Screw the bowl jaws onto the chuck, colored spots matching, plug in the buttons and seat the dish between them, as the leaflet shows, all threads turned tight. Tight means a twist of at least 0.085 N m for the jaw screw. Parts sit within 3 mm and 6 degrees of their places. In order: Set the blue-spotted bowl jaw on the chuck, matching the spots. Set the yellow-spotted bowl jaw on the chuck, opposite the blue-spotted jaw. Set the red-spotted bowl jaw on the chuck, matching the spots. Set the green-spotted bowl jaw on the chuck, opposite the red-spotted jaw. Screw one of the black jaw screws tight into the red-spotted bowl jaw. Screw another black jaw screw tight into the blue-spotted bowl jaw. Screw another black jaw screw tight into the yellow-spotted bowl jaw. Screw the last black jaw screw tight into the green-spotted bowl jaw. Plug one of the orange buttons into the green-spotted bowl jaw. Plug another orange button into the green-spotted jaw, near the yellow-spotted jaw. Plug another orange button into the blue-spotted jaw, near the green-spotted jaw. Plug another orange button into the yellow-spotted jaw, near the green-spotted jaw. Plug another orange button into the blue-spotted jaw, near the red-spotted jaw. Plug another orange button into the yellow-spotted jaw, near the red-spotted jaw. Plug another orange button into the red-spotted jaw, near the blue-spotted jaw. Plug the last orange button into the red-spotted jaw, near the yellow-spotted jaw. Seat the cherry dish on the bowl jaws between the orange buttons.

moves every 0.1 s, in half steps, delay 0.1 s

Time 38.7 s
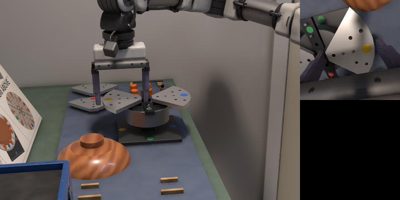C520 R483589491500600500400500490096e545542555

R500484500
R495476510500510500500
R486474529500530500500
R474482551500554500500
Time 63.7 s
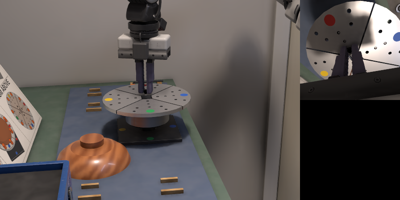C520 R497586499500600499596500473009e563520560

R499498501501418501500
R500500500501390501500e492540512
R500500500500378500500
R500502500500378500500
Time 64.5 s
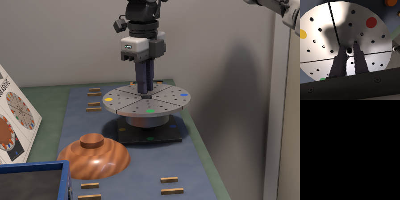C520 R496586499500600500549500587015e560531562

R500500500500378500500
R500500500499378501500
R500500500499378501500
R500502500501378501500
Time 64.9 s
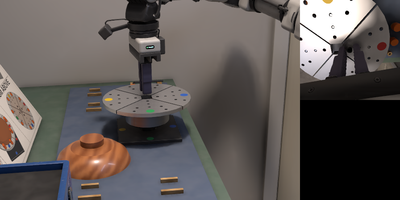C520 R497586499500600500465500594015e558537563

R499502499501378501500
R500500500500378500500e500498500
R500500500500378500500
R500500500500380500500
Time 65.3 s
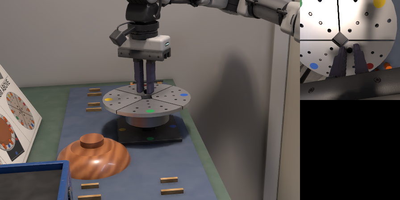C520 R496586499500600500406500534015e558541563

R501500499499378501500e497516500
R500500500499378501500e506486500
R500500500500378500500
R500500500500378500500
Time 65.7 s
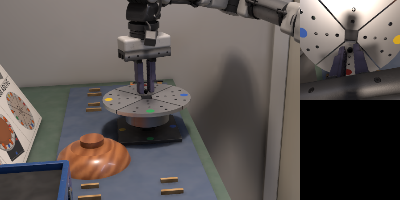C520 R497586499500600500413500451015e558541563

R500500500500378500500e497508500
R499500501501378501500e503488500
R500500500501378501500
R500500500500382500485
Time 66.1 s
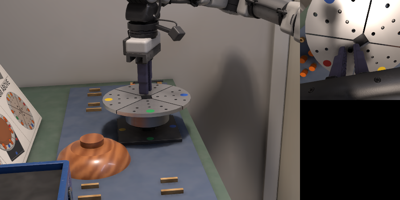C520 R496586499500600500481500402015e558541563

R500500500500400500500
R500500500500424500500
R501500499500458500500
R500500500500484500500
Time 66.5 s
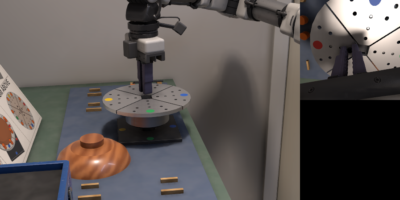C520 R496586499500600500549500413009e557544563

hold
hold
hold
hold
R500500500500526500500
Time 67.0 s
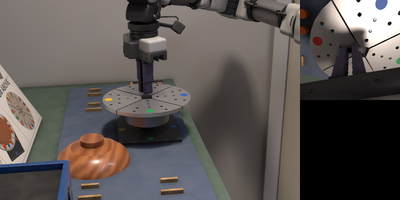C520 R496586499500600500555500417009e557544563

R500500500500556500500
R499500501500588500500
R499500501499608499500
R499500501499620499500
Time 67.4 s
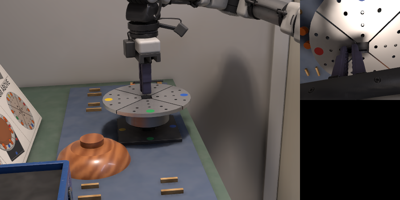C520 R496586499500600500514500401009e557542563

R499500501500622500500
R499500501500622500500
R499500501500622500500
R499498501501622499500
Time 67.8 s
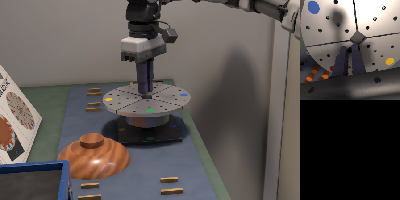C520 R497586499500600499434500425009e559537563

R499498501501622499500
R499498501500622500500
R499498501500622500500
R499498501500620500500
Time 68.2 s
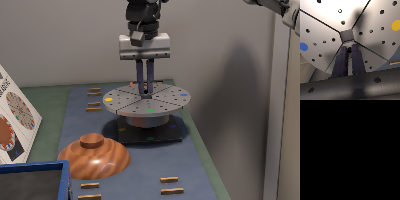C520 R497586499500600500400500502009e560531562

R499498501500620500500
R499498501500622500500e506478495
R499498501501622499500e503486497
R499498501501622499500e499498499
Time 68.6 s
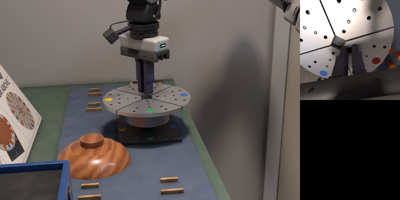C520 R497586499500600499436500577009e562524561

R499498501501622499500e499502501
R499498501500622500500
R499498501500622500500e500500500
R499498501500622500500e500500500
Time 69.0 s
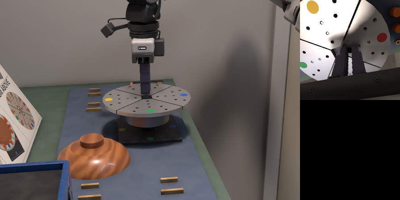C520 R497586499500600500516500599009e562523561

R499498501500622500500e499508501
R499498501501622499500e499504501
R499498501501620499500
R499498501501620499500e500498500
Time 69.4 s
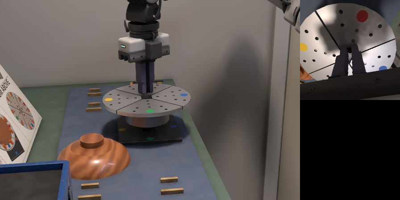C520 R497586499500600500586500552009e562525561

R499498501500618500500e500500500
R499498501500600500500
R499498501500572500510
R499498501500518500506
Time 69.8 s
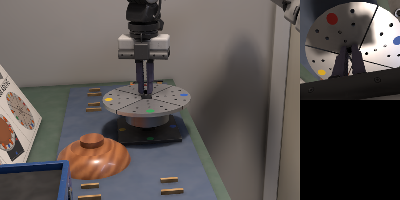C520 R497586499500600500598500479009e562523561

R499498501500462500500
R499498501500416500500
R500498500500390500500
R500500500501380501500
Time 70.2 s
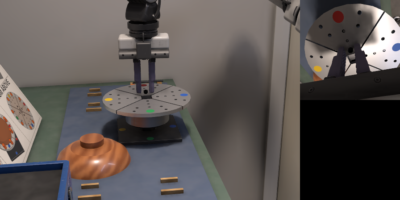C520 R496586499500600499599500510015e562524561

R500500500501378501500e491540508
R501502499500378500500
R501502499500378500500
R500500500500378500500
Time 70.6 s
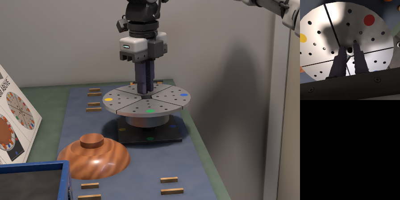C520 R496586499500600500557500582015e560532562

R500500500501378501500
R500500500499378501500
R500500500499378501500
R501500501500378500500
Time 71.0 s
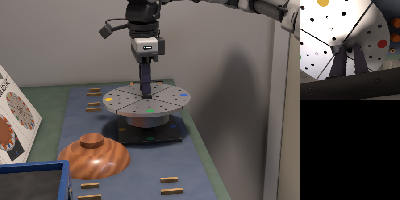C520 R496586499500600500474500597015e558538563

R500500500501378501500
R500500500500378500500e500498500
R500500500500378500500
R500500500500378500500
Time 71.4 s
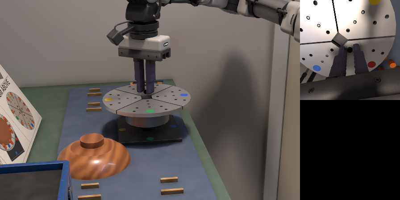C520 R496586499500600500410500543015e558541563

R499502499499378501500e499512501
R500500500499380501500e507484502
R501500501500380500500
R500500500501378501500
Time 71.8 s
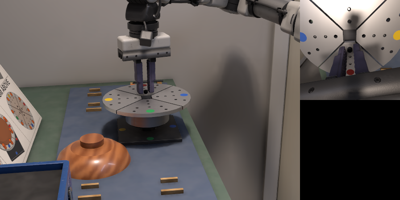C520 R497586499500600500408500460015e558541563

R499500499499378501500e500502500
R500500500499378501500e504484499
R501498501500378500500
R500500500501378501500
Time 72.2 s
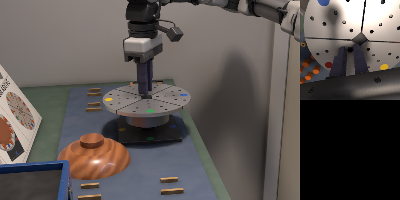C520 R497586499500600500471500404015e558540563

R499502499500382500485
R500502500500400500500
R500500500500424500500
R500498500500456500500
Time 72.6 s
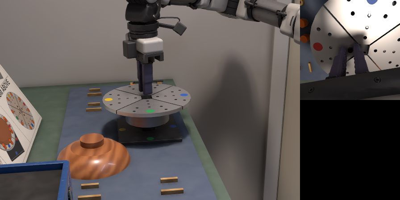C520 R496586499500600500545500411015e557544563

hold
hold
hold
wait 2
R500500500501526501500
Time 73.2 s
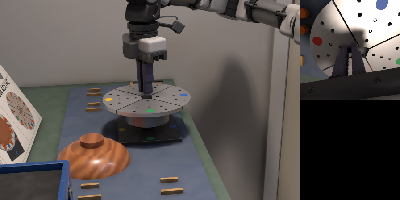C520 R496586499501600500556499417009e556545563

R500500500501556501500
R500500500500588500500
R499500501500608500500
R499500501500618500500
